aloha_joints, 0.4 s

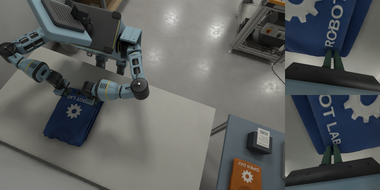R joints 126 34 -101 118 -90 81 -5, 425 -116 67, 0 -1 -100, 100 -2 0, 9. L joints 127 32 -103 117 -88 79 -6, 426 103 66, -1 0 -100, -100 1 1, 9. Torso joints 369. Base. Camera 779 500 1159, -42 -8 -91, -28 96 4
[2.215, 0.552, -1.791, 2.037, -1.536, 1.382, -0.112, 0.08, 2.193, 0.588, -1.765, 2.066, -1.565, 1.420, -0.079, 0.08, 0.369, 0.000, 0.000, 0.000]

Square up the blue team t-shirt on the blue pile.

[2.203, 0.549, -1.798, 2.034, -1.551, 1.375, -0.109, 0.09, 2.180, 0.586, -1.773, 2.063, -1.581, 1.411, -0.078, 0.09, 0.369, 0.000, 0.000, 0.000]
